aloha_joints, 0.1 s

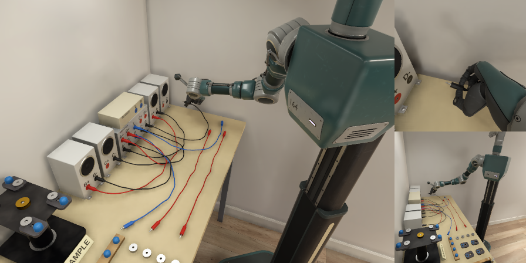R joints -24 35 36 76 -1 -67 117, 196 -717 52, 28 -27 -92, -69 -72 0, 1, tips 19 35 106, 19 57 107, 6 45 63, -10 43 56, -22 42 51. Torso joints 875. Base. Camera 475 440 776, -22 -77 -60, -97 25 4
[-0.413, 0.619, 0.632, 1.328, -0.012, -1.171, 2.039, 0.01, 0.019, 0.035, 0.106, 0.019, 0.057, 0.107, 0.006, 0.045, 0.063, -0.010, 0.043, 0.056, -0.022, 0.042, 0.051, 0.875, 0.000, 0.000, 0.000]

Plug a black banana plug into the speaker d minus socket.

[-0.331, 0.693, 0.556, 1.160, 0.023, -1.013, 1.970, 0.00, 0.020, 0.044, 0.102, 0.020, 0.049, 0.103, 0.006, 0.045, 0.063, -0.010, 0.043, 0.056, -0.022, 0.041, 0.051, 0.876, 0.000, 0.000, 0.000]
